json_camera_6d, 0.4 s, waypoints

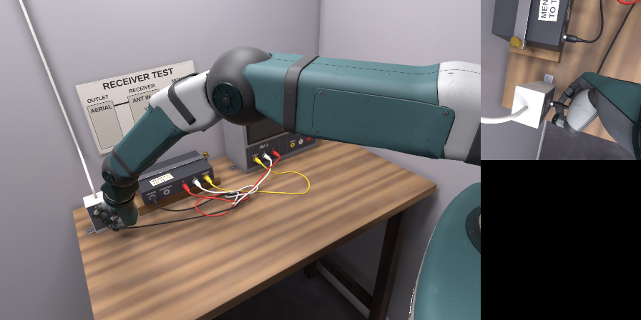R -344 156 813, -82 40 40, 57 59 58, 0, tips 16 35 106, 18 56 108, 6 45 63. Camera 568, -8 -85 -52
{"arm": {"position": [-0.344, 0.156, 0.813], "rotation": [0.005, -0.700, 0.714, 0.565, 0.590, 0.576], "gripper": 0.000, "thumb": [0.016, 0.035, 0.106], "index": [0.018, 0.056, 0.108], "middle": [0.006, 0.045, 0.063]}}

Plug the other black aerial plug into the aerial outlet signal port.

{"arm": {"position": [-0.349, 0.150, 0.818], "rotation": [0.005, -0.700, 0.714, 0.563, 0.592, 0.577], "gripper": 0.000, "thumb": [0.020, 0.055, 0.094], "index": [0.023, 0.037, 0.095], "middle": [0.006, 0.045, 0.063]}}
